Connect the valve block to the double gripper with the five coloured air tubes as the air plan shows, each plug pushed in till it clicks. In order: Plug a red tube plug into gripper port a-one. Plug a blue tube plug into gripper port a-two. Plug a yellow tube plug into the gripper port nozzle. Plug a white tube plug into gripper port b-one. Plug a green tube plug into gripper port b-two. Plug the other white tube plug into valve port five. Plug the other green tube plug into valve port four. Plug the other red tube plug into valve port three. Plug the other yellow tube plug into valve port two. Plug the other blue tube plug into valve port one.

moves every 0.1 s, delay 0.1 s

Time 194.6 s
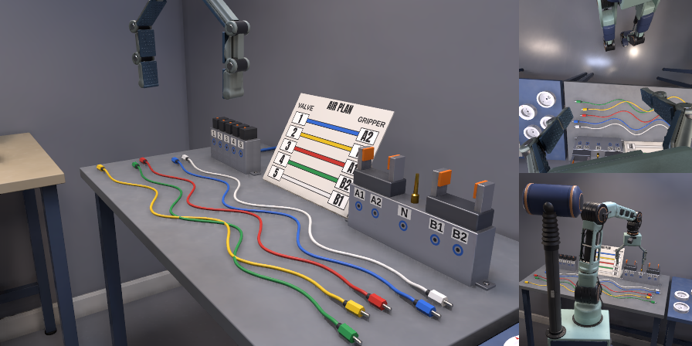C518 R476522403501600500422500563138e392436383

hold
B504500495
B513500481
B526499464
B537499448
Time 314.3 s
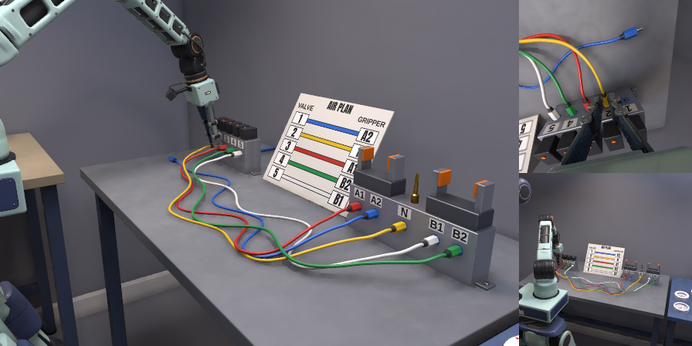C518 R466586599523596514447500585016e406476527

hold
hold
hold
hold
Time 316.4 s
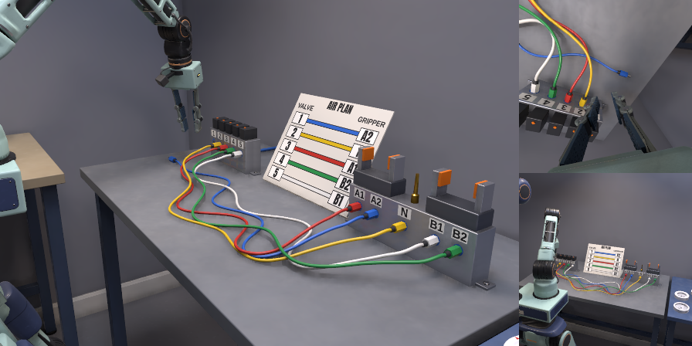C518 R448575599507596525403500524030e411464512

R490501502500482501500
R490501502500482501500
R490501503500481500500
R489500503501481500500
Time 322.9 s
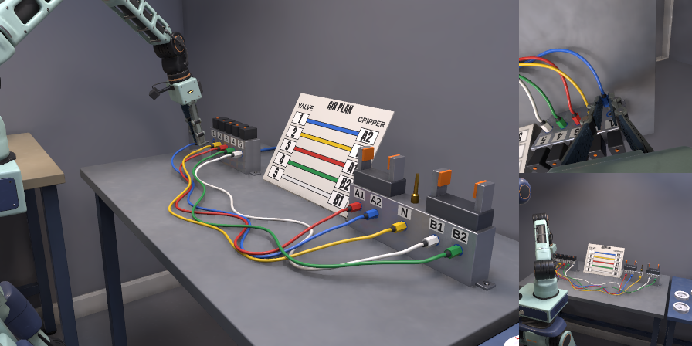C518 R455587604523596514448500585016e398475530

hold
hold
hold
R502499502
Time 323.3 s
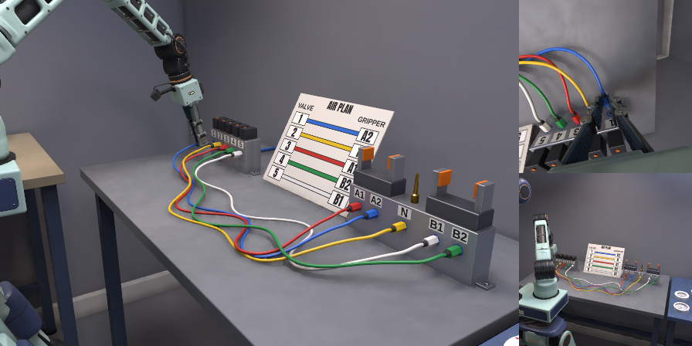C518 R455587604524596515448500586016e398475530

R504498504499500501500
R506499505
R506500504
R506500504
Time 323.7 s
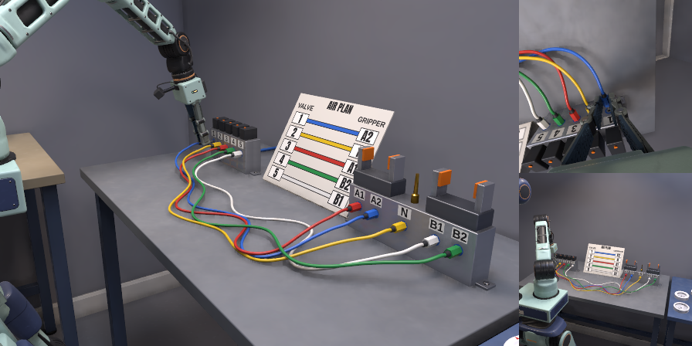C518 R458586605523596514448500586016e400477531

R507500505
hold
R503500502501500499500
hold
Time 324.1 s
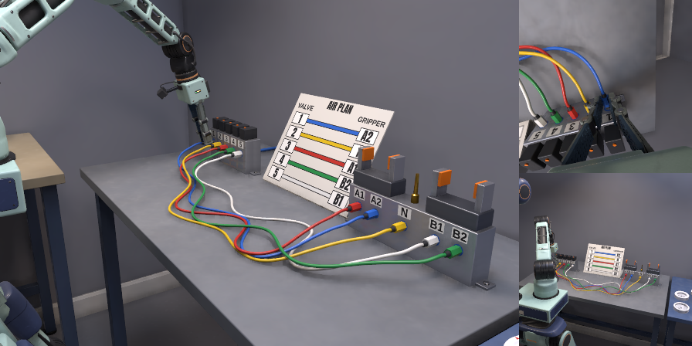C518 R459586606523596514448500586016e401479531

hold
hold
R505500503
R508500506
R510500507
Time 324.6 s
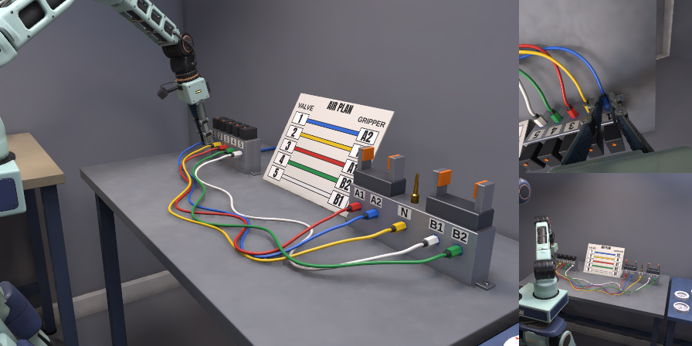C518 R460586607523596513448500586016e402480532

R510500507
R511500507
R509500506
R509500506
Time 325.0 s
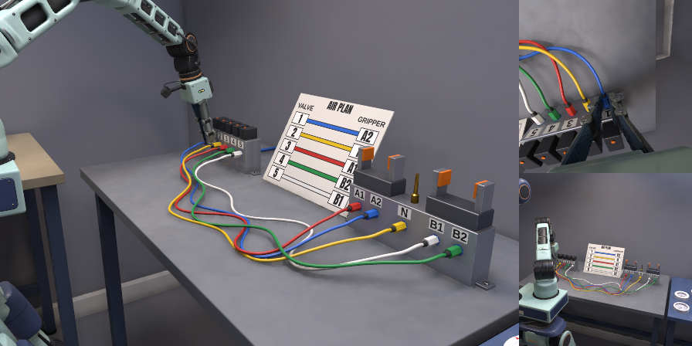C518 R461586608522597513448500586016e403482532

R508500505
R502500502
R497500499
R497500498
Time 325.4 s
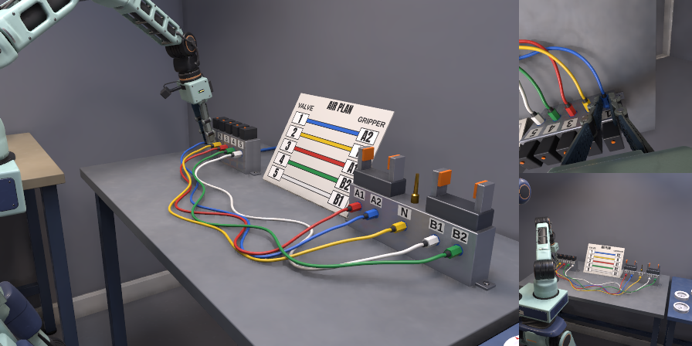C518 R461587608524596514448500586016e402480532

R497499498
hold
hold
R500499500500500500500
hold
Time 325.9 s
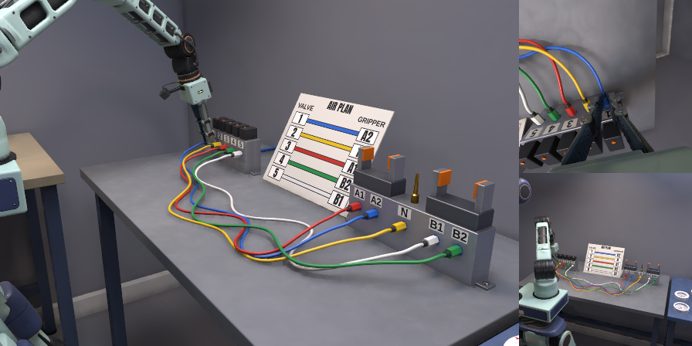C518 R461587608524596515448500585016e402480532

hold
hold
R499499500500500500514
hold
hold
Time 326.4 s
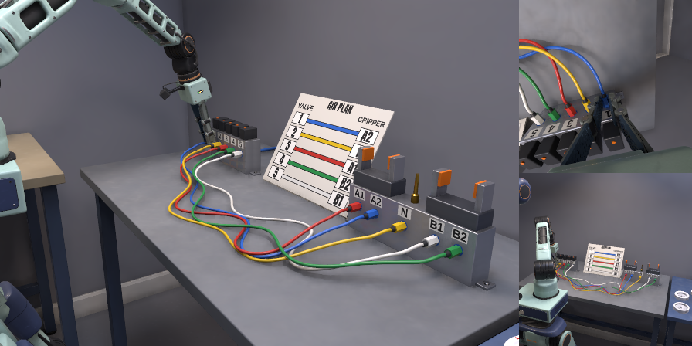C518 R461586608524596515448500585022e402479532

R500501499
hold
hold
hold
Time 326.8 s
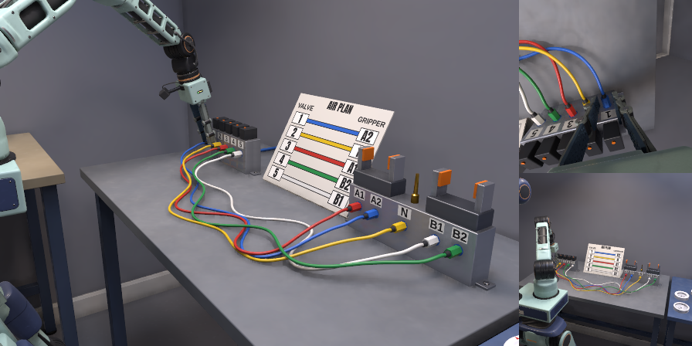C518 R461586607524596515448500585030e402479532

R498495499
R496488497
R494479493
R492473487499500501509
R489468478
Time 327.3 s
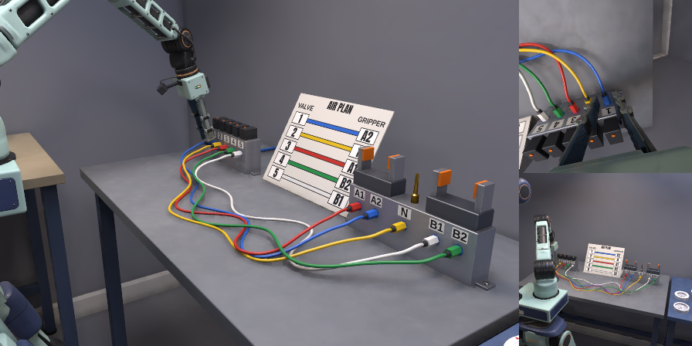C518 R459580605524596515448500585030e399473528

R486467469500500501533
R484467464
R483469462499499501540
R482472462498499501530
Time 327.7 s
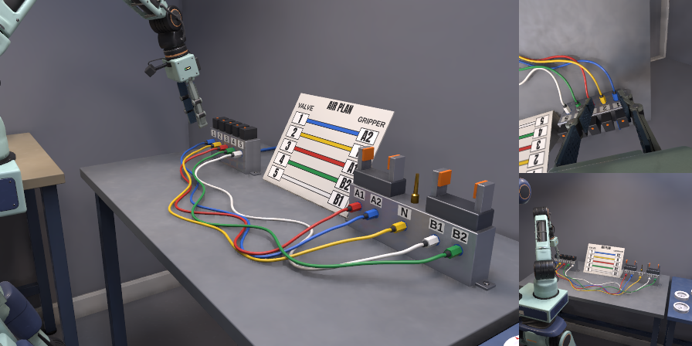C518 R452566592523596515448499585069e393456514

R482473463498500501537
R484475466
R487480472499500501516
R491487481
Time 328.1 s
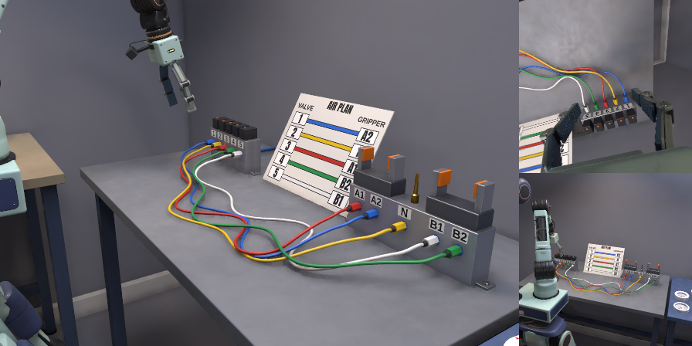C518 R445555577522596515447499585114e386446500

R495492488
hold
R499499498
hold
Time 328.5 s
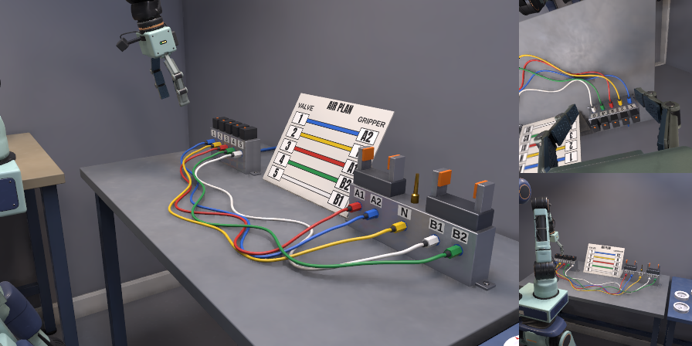C518 R443552572522597514447499585120e384444497

hold
hold
hold
hold
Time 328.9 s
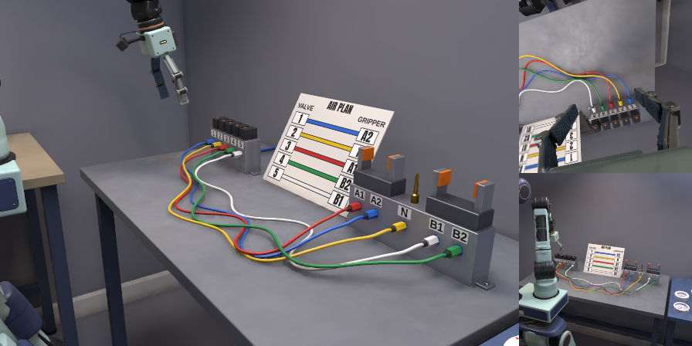C518 R443552572522597514447500585120e384444497

hold
hold
hold
hold
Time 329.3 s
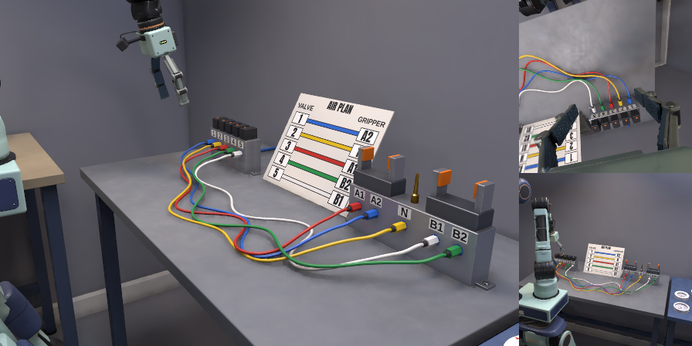C518 R443552572522597514447500585120e384444497

done
